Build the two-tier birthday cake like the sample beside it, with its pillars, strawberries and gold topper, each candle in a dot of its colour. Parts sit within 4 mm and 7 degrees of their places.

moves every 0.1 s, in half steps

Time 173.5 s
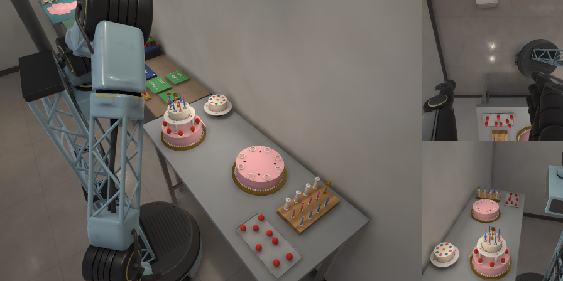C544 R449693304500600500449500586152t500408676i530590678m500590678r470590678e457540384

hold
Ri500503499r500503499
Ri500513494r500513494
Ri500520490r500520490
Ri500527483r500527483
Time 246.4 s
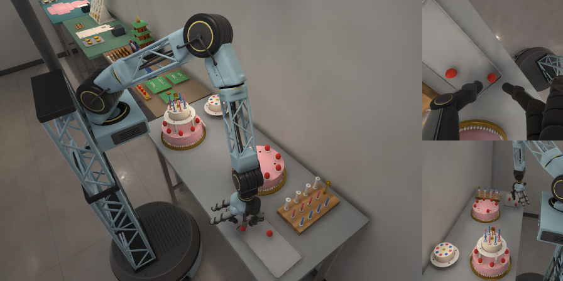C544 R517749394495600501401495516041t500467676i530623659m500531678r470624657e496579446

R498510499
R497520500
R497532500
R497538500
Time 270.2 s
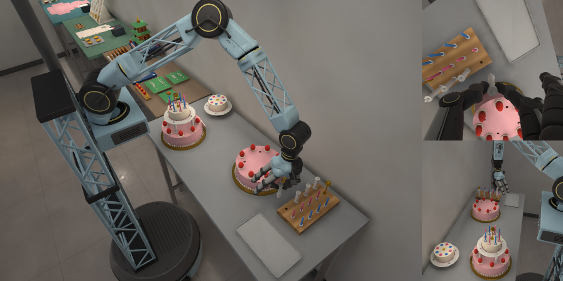C544 R555726422493600500400493499009t500481676i530602673m500514678r470602673e499579475

R435448576i500492504r500496502
R441454586
R450464593i500496502r500498501
R457478601e460458560
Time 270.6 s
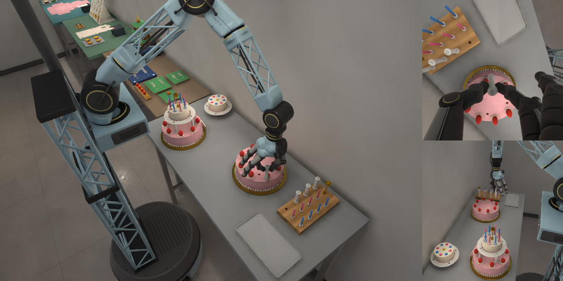C544 R544718439493600500400493499009t500481676i530595676m500514678r470599675e489565487

R468500589e475478549
R481524566
R490536538
R496534518
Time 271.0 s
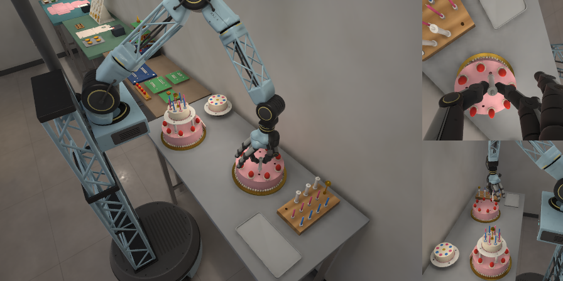C544 R540722451492600500400492499009t500481676i530595676m500514678r470598675e486564495

R499518504
R500506500
hold
hold
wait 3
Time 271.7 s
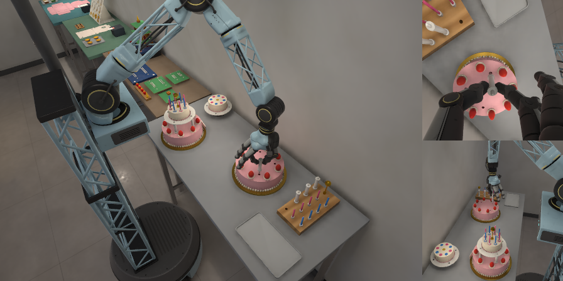C544 R540724452492600500400492499009t500481676i530595676m500514678r470598675e487565495

hold
R497502500498500499500
R497506500495500496500
R497510500494500495500
R499510502
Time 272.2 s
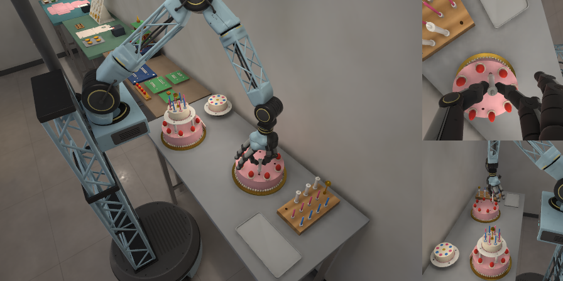C544 R540725452494600498400494499009t500481676i530595676m500514678r470598675e487565497

R500512500
R500512500
R500512500
R500500500
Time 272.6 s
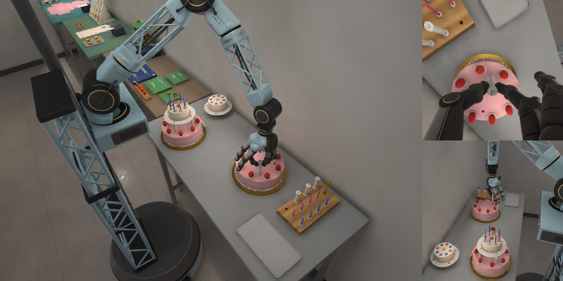C544 R540727452494600497400494499009t500481675i530595676m500514678r470598675e488566497

hold
hold
hold
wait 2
R500498500
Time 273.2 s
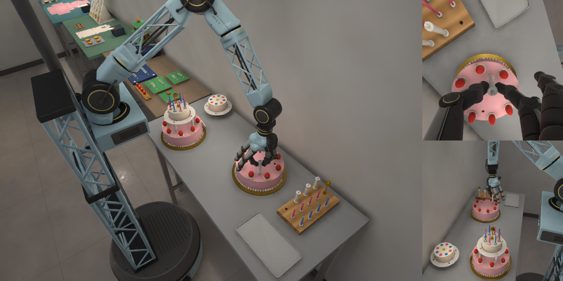C544 R540727452494600497400494499009t500481675i530595676m500514678r470598675e488566497

R500492500
R500486500
R500484500
R499488502
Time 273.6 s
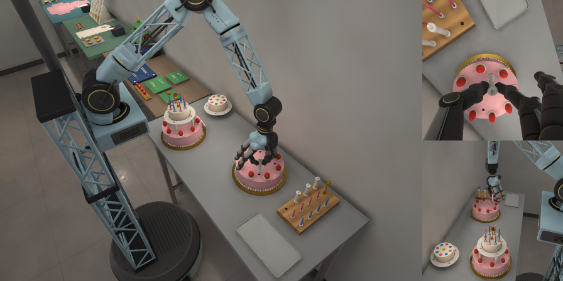C544 R540725452494600497400494499009t500481675i530595676m500514678r470598675e487565497

hold
R500498500
hold
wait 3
R499504502502500501500
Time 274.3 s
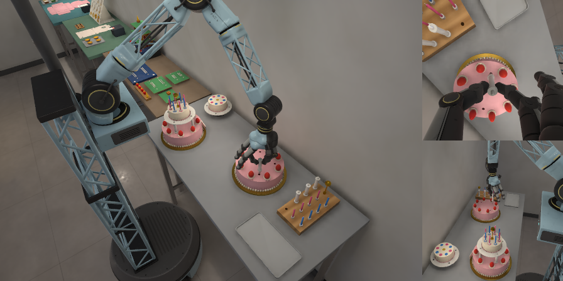C544 R540724452494600497400494499009t500481675i530595676m500514678r470598675e486565497

R499508502
R499512502502500501500
R500512500
R500512500
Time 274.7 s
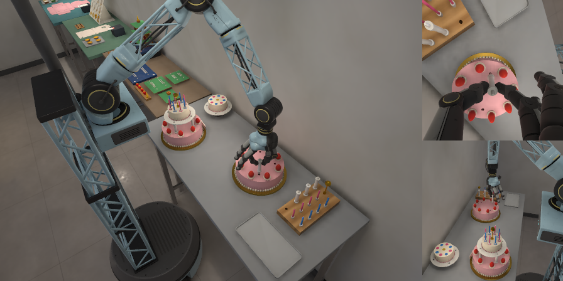C544 R540726452493600498400493499009t500481675i530595676m500514678r470598675e488566497

R500512500
R500512500
R500510500
R500510500
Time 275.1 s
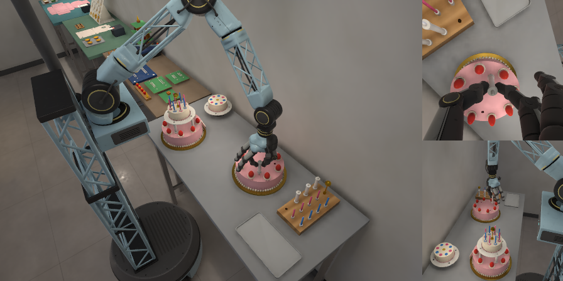C544 R540728452493600498400493499009t500481675i530595676m500514678r470598675e489568496

R500510500
R500512500
R500512500
R499512502
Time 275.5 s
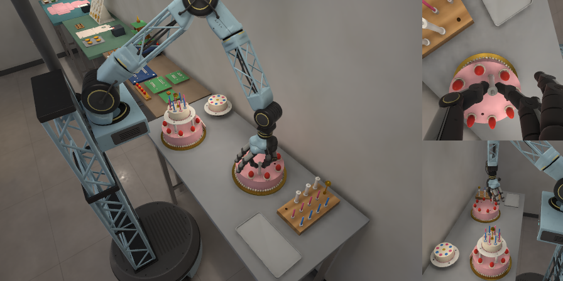C544 R540731452493600498400493499009t500481675i530595676m500514678r470598675e490569496

R499510502
R500508500
hold
hold
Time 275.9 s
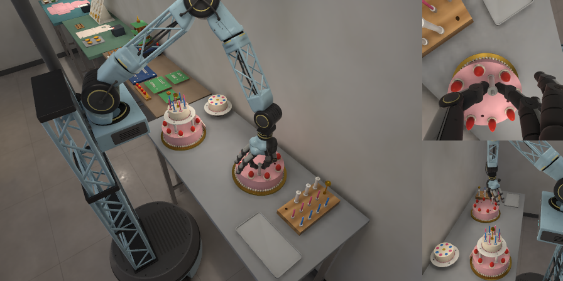C544 R540732452493600498400493499009t500481675i530595676m500514678r470598675e491570496

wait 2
Rt500507498m500488496
Rt500502499m500497499
Rt500499500m500501500
hold
Rt500499500
Rm500500499
Rt500496500m500503500
Rt500491500i500512494m500510500r500511494
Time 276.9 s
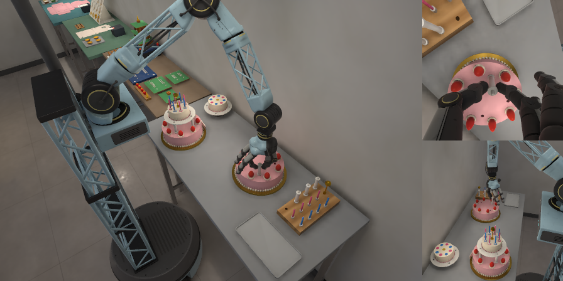C544 R540732452493600498400493499015t500479676i530595676m500516678r470598675e491570496

Rt500491500i500517491m500511500r500516490
Rt500495500i500520488m500507500r500519487
Rt500499500i500516489r500515488
Ri500513490r500511491
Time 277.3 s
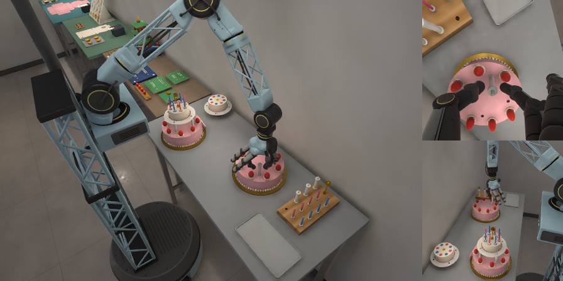C544 R540732452493600498400493499031t500471676i530616664m500526678r470617663e491570496

Ri500508493
Rr500504497
Ri500502498
hold
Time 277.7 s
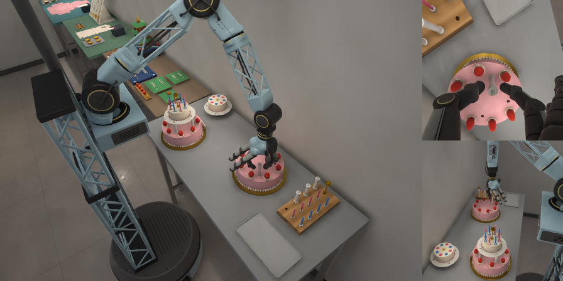C544 R540732452493600498400493499031t500472676i530624658m500526678r470625657e491570496

R500494500i500501499
R500482500
R500464500
R501446498
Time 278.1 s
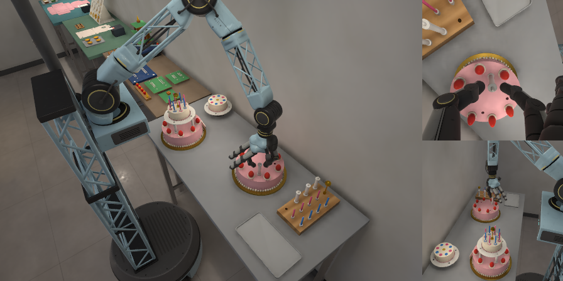C544 R540728452493600498400493499031t500472676i530624657m500526678r470625657e489568497

R513438490
R540450468502500501500e498490483
R565472449e520520468
R583492433e539542457
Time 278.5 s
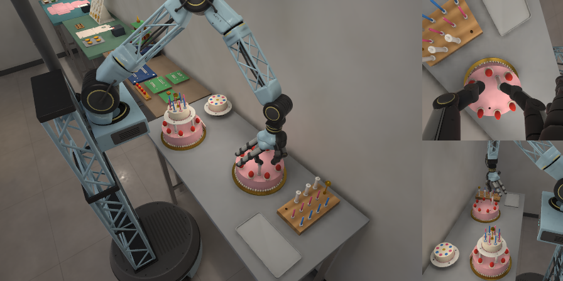C544 R549719445493600499400493499031t500472676i530624657m500526678r470625657e488566494

R587504431502500501500e544556453
R587510431e548562449
R585520430e546570447
R587528431500500500500e546576445
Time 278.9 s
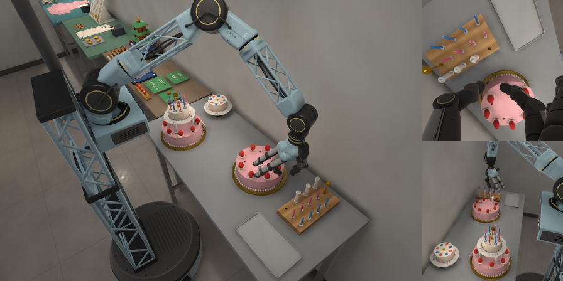C544 R566722431491600499400491499031t500472676i530624657m500526678r470625657e497578485

R578536436e544582450
R560542453501500498500e537582476
R539544470e527568488
R520536488
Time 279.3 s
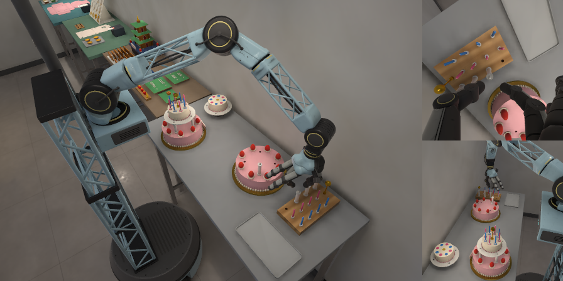C544 R578730422491600500400491499031t500472676i530624657m500526678r470625657e505595478

R507522495
R498510499
hold
hold
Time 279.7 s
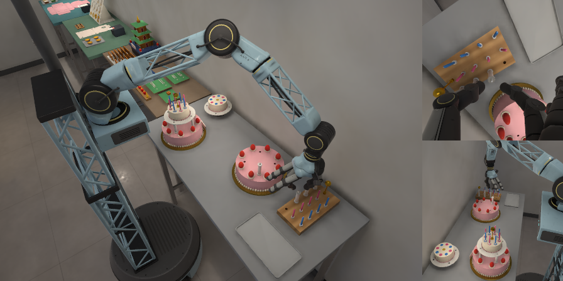C544 R578732422492600500400492499031t500472676i530624657m500526678r470625657e506597477

hold
hold
R502512501
R502526501
R500542500
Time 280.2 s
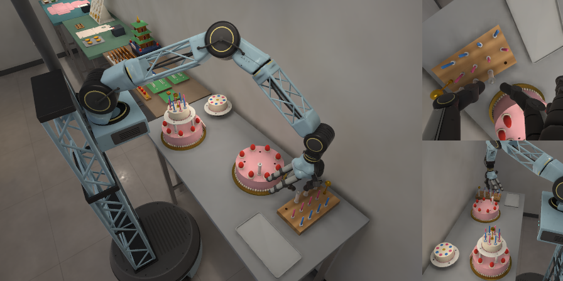C544 R578735422491600500400491499031t500472676i530624657m500526678r470625657e507599477

R500548500
R500544500
R500536500
R500522500
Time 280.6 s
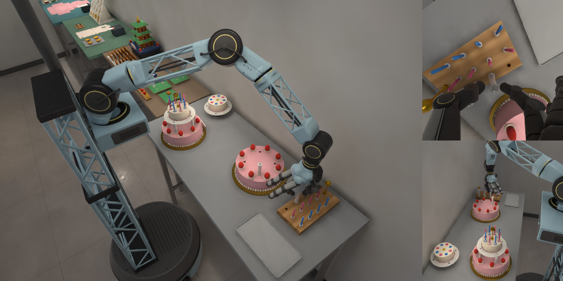C544 R578743422491600500400491499031t500472676i530624657m500526678r470625657e508605476

R497514500
R500504500
hold
hold
R500500500
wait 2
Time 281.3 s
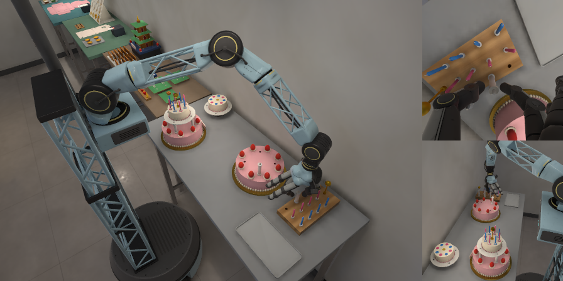C544 R578745422492600500400492499031t500472676i530624657m500526678r470625657e509606476

Rt500504500m500497500
Rt500505500m500495500
Rt500505500
Rt500505500m500495500
Rt500505500m500495500
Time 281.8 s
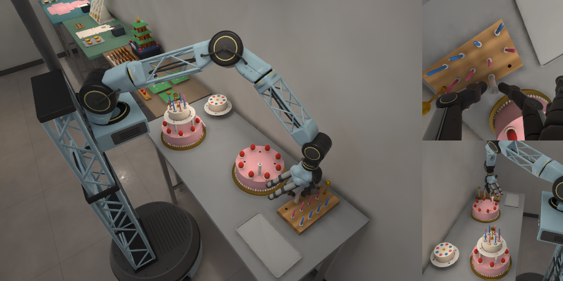C544 R578745422492600500400492499021t500477676i530624657m500521678r470625657e509606476

Rt500505500m500495500
Rt500505500m500495500
Rt500505500m500495500
Rt500502499m500497499
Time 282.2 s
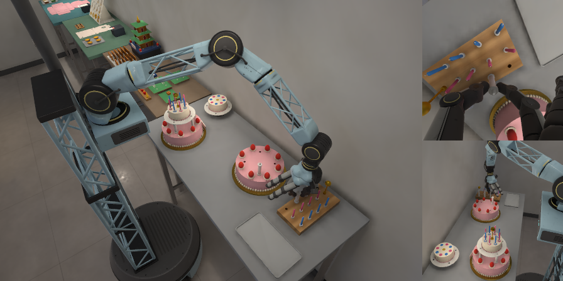C544 R578745422492600500400492499012t500482676i530624657m500517679r470625657e509606476

Rt500505498i500496504m500491496r500496503
Rt500509496i500493506m500484493r500493506
Rt500511495i500493506m500483492r500493506
R500490500t500512495i500492506m500483493r500492506
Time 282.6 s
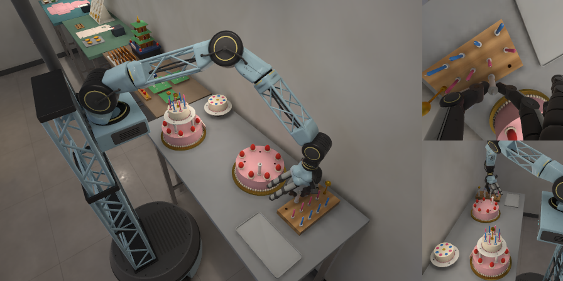C544 R578745422492600500400492499009t500482676i530619662m500515677r470619662e509606476

R500474500i500492506r500492506
R498452506t500511496i500492506r500492506
R492436517i500492505r500492505
R485426539i500492505r500492505
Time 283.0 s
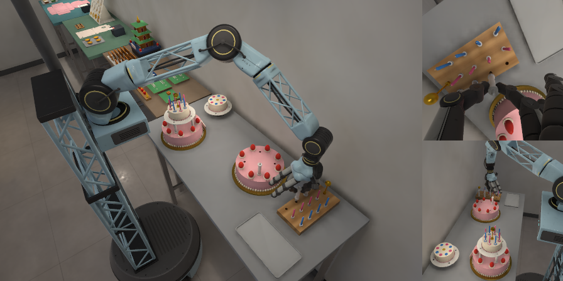C544 R578737423492600500400492499009t500483675i530609669m500515677r470609669e507600478

R475424564i500492505r500493504e469424549
R469426585i500492505r500493504e462420562
R465430594e458424566
R462438597500502503500i500497501r500495502
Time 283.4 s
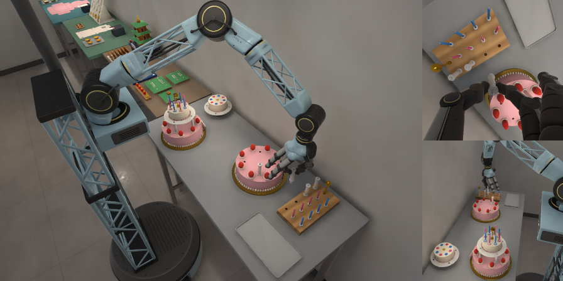C544 R572722438493600500400493499009t500483675i530600675m500515677r470601674e500584490

R460448600
R460464603i500499500r500497501
R462486604i500497501r500497501
R467514588
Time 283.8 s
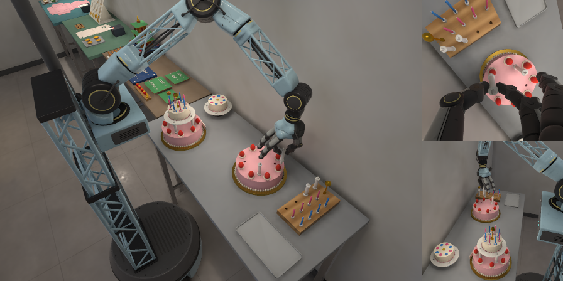C544 R564714459492600500400492500009t500483675i530598675m500515677r470597675e491574504

R476542560
R489550530
R496542512i500498501
R499524502
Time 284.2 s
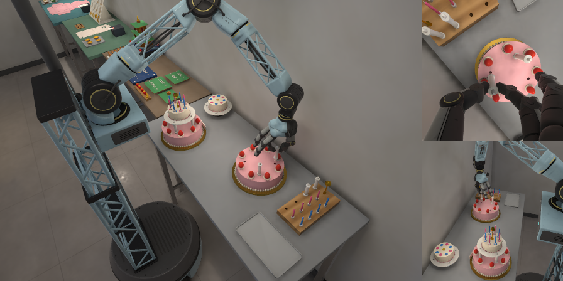C544 R561723467491600500400491500009t500483675i530596676m500515677r470595676e491577509

hold
hold
hold
hold
hold
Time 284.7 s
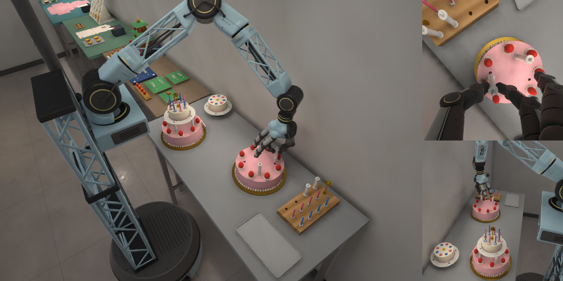C544 R561724467491600500400491500009t500483675i530594676m500515677r470595676e491578509

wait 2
R499502502
R498506503500500497500
R498510503e500498497
R499512502498500499500e502502497
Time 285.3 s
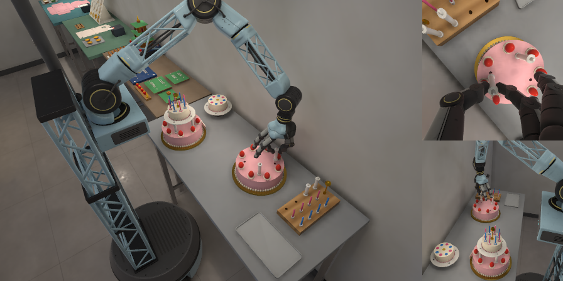C544 R560725467492600500400492500009t500483675i530594676m500515677r470595676e491578509

R500512500
R500512500
R500512500
R498512499
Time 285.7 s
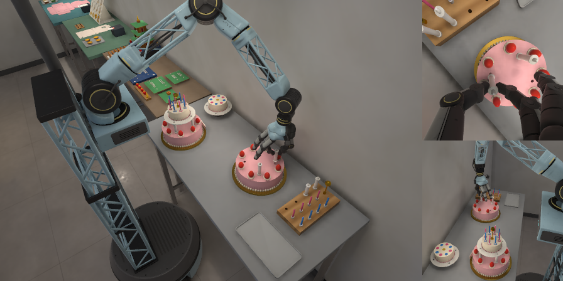C544 R561728467492600499400492500009t500483675i530594676m500515677r470595676e492579509

R498512499
R500510500
R500510500
R500510500
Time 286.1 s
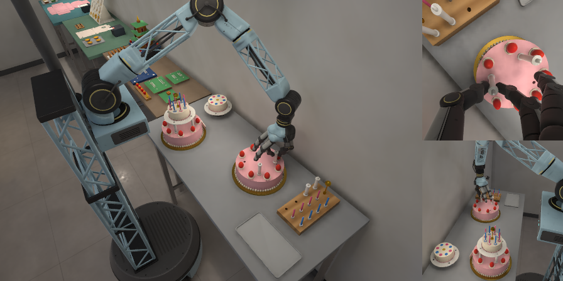C544 R560730467492600499400492500009t500483675i530594676m500515677r470595676e493580509

R500512500
R500510500
R500508500
R500504500
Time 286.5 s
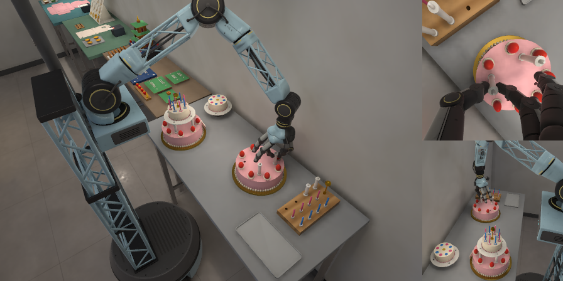C544 R561732467492600499400492500009t500483675i530594676m500515677r470595676e494582509

hold
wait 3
Rt500506498m500491497
Rt500501500m500499500
Rt500499500m500501500
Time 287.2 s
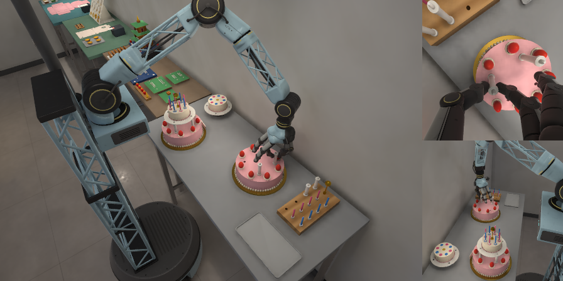C544 R561732467492600499400492500011t500482676i530594676m500516678r470595676e494582509

hold
Rt500499499m500500499
Rt500499500m500500499
Rt500495500m500504500
Rt500490500i500515492m500509500r500514493
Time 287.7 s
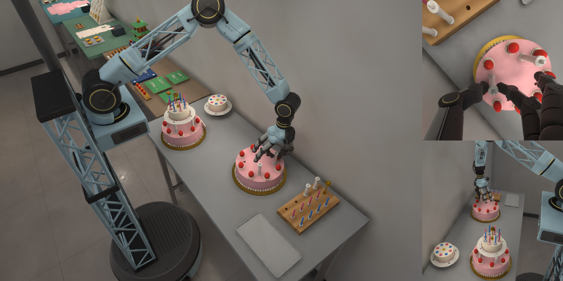C544 R561732467492600499400492500015t500480676i530594676m500518677r470595676e494582509

Rt500491500i500520489r500517491
Rt500495500i500520488r500516490
Ri500515489r500516489
Ri500511491r500513490
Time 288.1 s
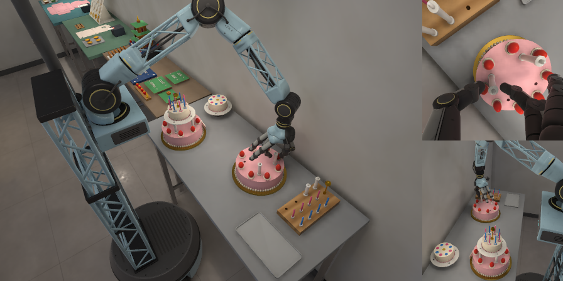C544 R561732467492600499400492500031t500472676i530617664m500526678r470615665e494582509

Rr500509493
Ri500504496r500503497
Ri500502498r500504496
hold
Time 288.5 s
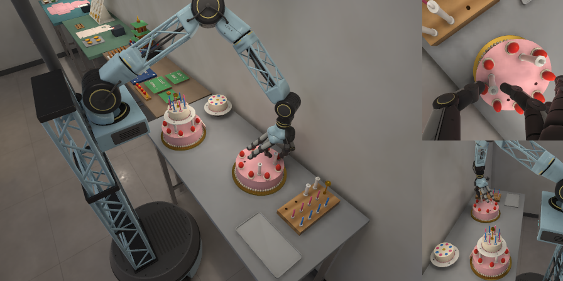C544 R561732467492600499400492500031t500472676i530624657m500526678r470621660e494582509

R500492500r500505496
R500480500r500503497
R501462498r500503497
R504444495r500501499
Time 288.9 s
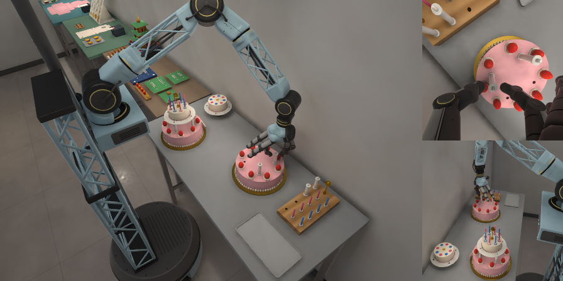C544 R561729467492600499400492500031t500472676i530624657m500526678r470624658e492580509

R522442484500498500500
R549460467500496500500
R575486449502496501500
R589504438502494501500
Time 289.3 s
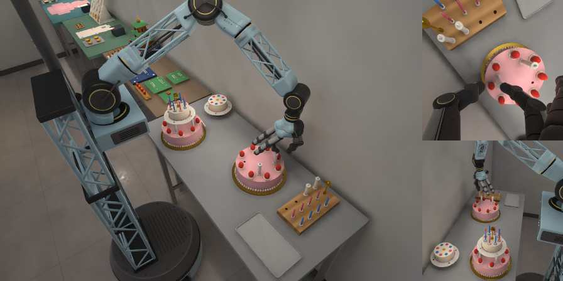C544 R569720462492600499400492498031t500472676i530624657m500526678r470625657e494580505

R593512436502494501500e549568437
R594516439500494500500e547574433
R592522440501494498500
R591528439501494498500
